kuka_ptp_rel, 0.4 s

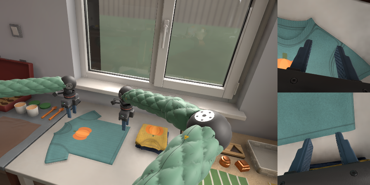R joints 113 37 -121 90 -71 74 -41, 867 -216 59, 0 0 -100, 100 -5 0, 42. L joints 96 33 -95 86 95 -89 -41, 886 134 59, 0 0 -100, 100 -6 0, 42. Torso joints 466. Base. Camera 104 -405 686, 88 15 -46, 20 -98 7

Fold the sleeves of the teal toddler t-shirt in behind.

R: PTP_REL {A1 -0.19, A2 -0.05, A3 -0.02, A4 0.00, A5 -0.12, A6 -0.16, A7 0.07}
L: PTP_REL {A1 -0.15, A2 0.00, A3 0.00, A4 0.01, A5 -0.12, A6 0.10, A7 0.01}
